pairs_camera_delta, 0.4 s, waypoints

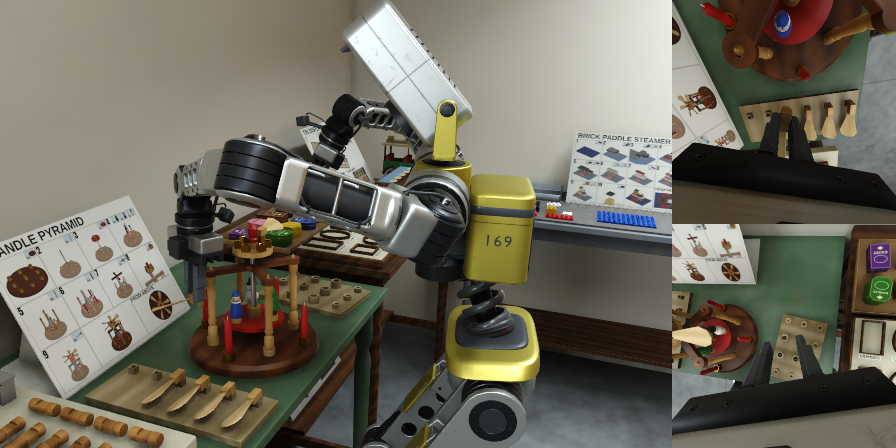R -73 -85 1504, -49 82 28, 6 -29 96, 33. L -258 128 1172, -5 96 27, 71 22 -66, 13. Base. Camera 642, 2 -96 -29

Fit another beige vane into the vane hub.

R: position x=+0 y=+0 z=+0 | L: position x=+38 y=-82 z=+39 rotation rx=-0.7 ry=+18.7 rz=+5.5 grip=-13 | base forward=+0 left=+0 turn_left=+0.0
